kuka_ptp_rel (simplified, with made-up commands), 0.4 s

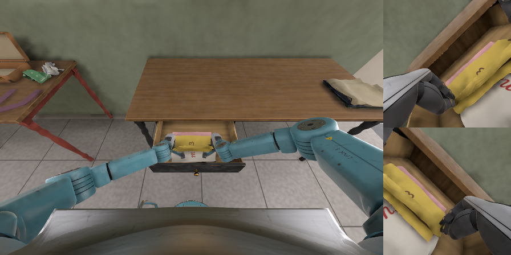R joints 66 23 -123 84 4 -56 117, 474 -128 721, 11 -1 -99, 99 1 11, 0, tips 14 42 123, 22 49 125, 5 42 122. L joints 34 24 -72 84 -9 -57 79, 471 110 722, 11 0 -99, -99 -1 -11, 0, tips 14 -37 124, 21 -48 125, 5 -45 123. Torso joints 354. Base. Head 0 55. Camera 125 0 1399, 57 0 -82, 0 -100 0

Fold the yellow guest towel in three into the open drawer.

R: PTP_REL {A1 -1.85, A2 0.25, A3 0.09, A4 0.53, A5 -1.04, A6 -0.67, A7 0.54}
R: GRIP(0.1)
L: PTP_REL {A1 -1.95, A2 0.21, A3 -0.19, A4 0.52, A5 -1.06, A6 -0.18, A7 0.78}
